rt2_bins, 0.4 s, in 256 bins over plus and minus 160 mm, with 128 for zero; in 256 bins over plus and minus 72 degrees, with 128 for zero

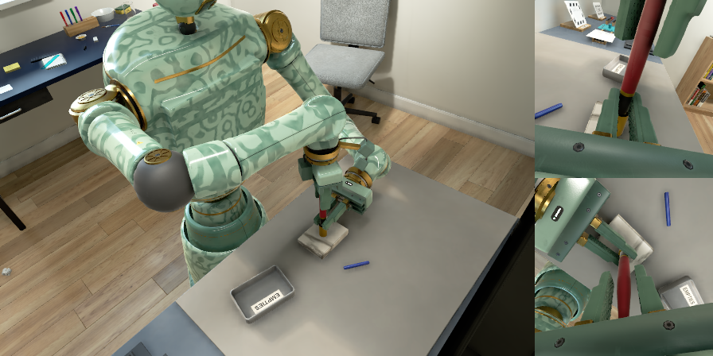R 460 2 150, 0 0 -100, 83 -56 0, 27. L 460 1 74, 3 -99 -16, -100 -3 1, 13. Base. Camera 813 -428 741, -57 46 -68, 70 70 -11

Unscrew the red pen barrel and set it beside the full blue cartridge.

0 128 129 128 128 127 44 192 128 128 128 128 128 128 237 128 128 128
